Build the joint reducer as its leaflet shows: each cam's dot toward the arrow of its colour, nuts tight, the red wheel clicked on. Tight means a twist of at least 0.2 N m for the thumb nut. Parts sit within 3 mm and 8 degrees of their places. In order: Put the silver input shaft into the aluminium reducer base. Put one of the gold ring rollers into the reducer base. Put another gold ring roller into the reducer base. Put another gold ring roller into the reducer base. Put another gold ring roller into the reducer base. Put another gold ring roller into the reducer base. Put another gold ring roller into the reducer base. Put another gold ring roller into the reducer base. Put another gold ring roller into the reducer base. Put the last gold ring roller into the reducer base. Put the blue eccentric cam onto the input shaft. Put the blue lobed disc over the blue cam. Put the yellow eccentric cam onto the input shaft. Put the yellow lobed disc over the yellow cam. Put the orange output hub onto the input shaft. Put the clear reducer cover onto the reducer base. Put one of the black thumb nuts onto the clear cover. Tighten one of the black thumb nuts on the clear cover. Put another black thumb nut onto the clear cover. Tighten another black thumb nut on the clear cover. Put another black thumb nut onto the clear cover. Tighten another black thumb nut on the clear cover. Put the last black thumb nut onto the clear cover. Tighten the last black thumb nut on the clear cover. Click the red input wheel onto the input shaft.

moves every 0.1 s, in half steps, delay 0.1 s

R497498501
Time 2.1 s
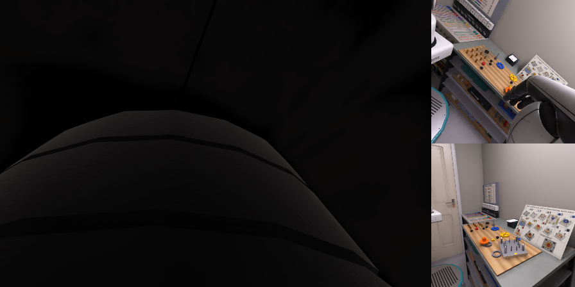C525 R602530290499600500436500576137t521485675i530648677m506649678r482650673l460647646e529438257

B499498500
B497491500
B494483500
B490474500
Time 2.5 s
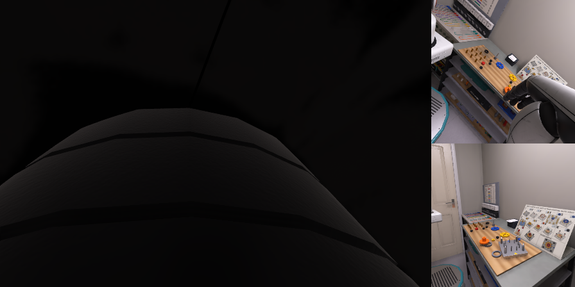C525 R605530291500600500436500577137t521485675i530648677m506649678r482650673l460647646e532438259

B487466500
B485458500
B483453500
R497500501 B480446500
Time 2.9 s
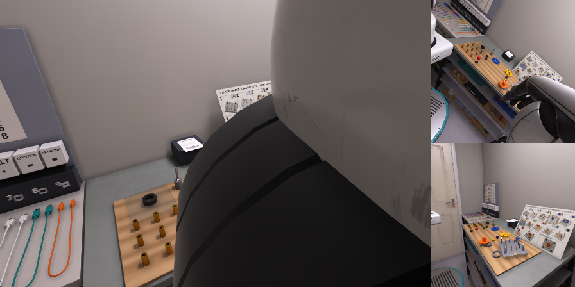C525 R623530298500600500436500577137t521485675i530648677m506649678r482650673l460647646e550438265

B478442501
B478439501
B477437500
B476434500
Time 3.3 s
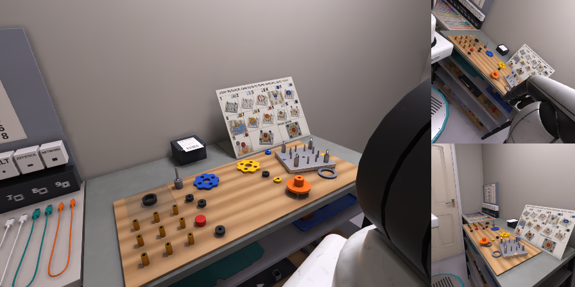C525 R649530307499600500436500576137t521485675i530648677m506649678r482650673l460647646e576438274

B476435500
B476437500
B477438500
B479442501
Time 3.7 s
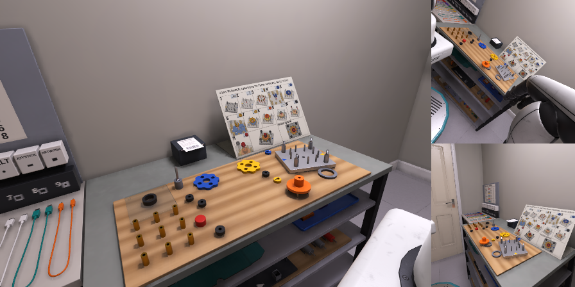C525 R678530317499600500436500576137t521485675i530648677m506649678r482650673l460647646e604438284

B481447501
B482453500
B484459500
B487466500
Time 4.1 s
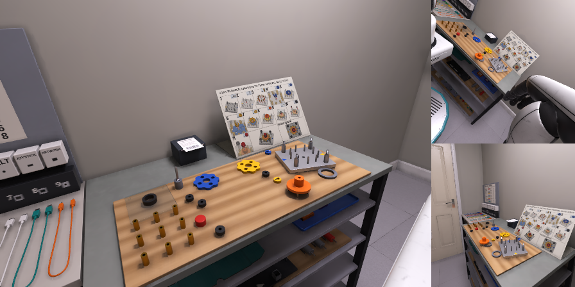C525 R699530325499600500435500576137t521485675i530648677m506649678r482650673l460647646e625438292

B491473500
B494482500
B497492500
hold
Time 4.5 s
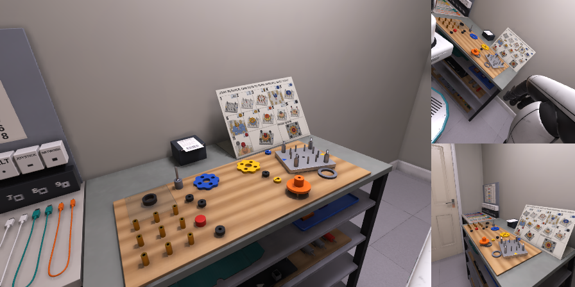C525 R707530328499600500435500576137t521485675i530648677m506649678r482650673l460647646e634438295

hold
hold
hold
hold
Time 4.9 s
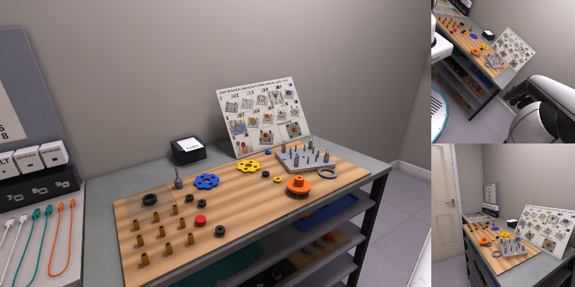C525 R707530328499600500435500576137t521485675i530648677m506649678r482650673l460647646e634438295

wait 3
R495498503
R492500506498498499500
R489500509498496499500
R486500512499494497500
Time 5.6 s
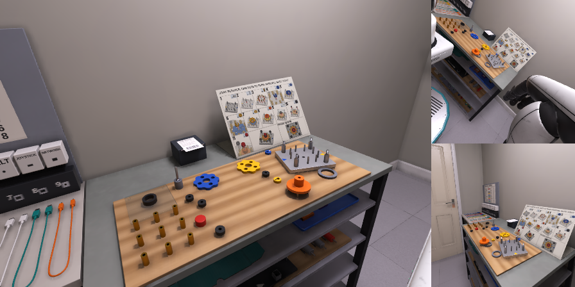C525 R706530329499600499434500575137t521485675i530648677m506649678r482650673l460647646e633438296

R483500514499492497500
R481500515497492497500
R480502517497492497500
R477502520497490497500
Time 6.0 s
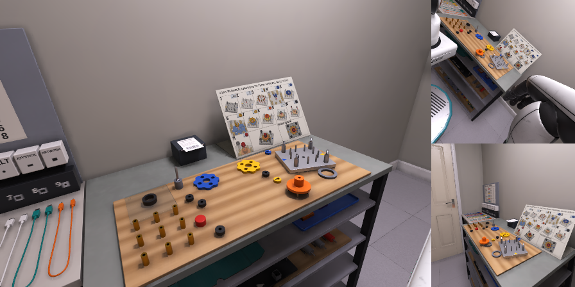C525 R703531332502600497430503571137t521485675i530648677m506649678r482650673l460647646e631437297

R474502521497488497500
R470502522495488496500
R468504521495486496500
R467504525497484495500
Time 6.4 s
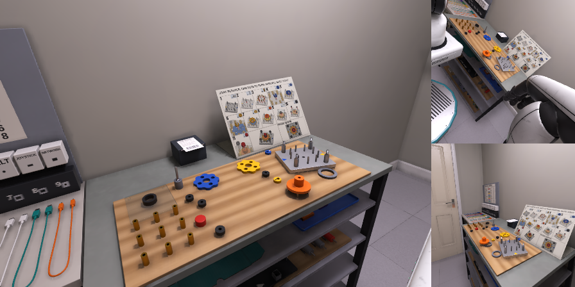C525 R697532337505600494424508564137t521485675i530648677m506649678r482650673l460647646e627435299

R465504525495484494500
R463504526495482494500
R459506531498480493500
R456504534500476494500
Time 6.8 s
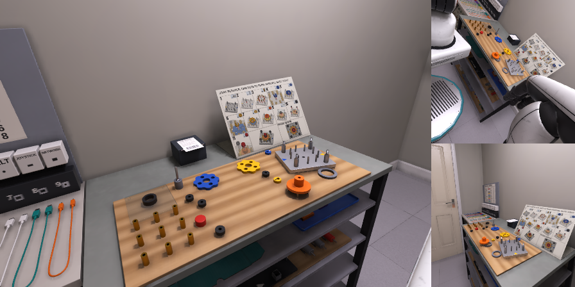C525 R690533342511599492416514552137t521485675i530648677m506649678r482650673l460647646e621434300

R454504540504474495500
R453504548508472494500
R448504559514468494500
R441502568518464495500
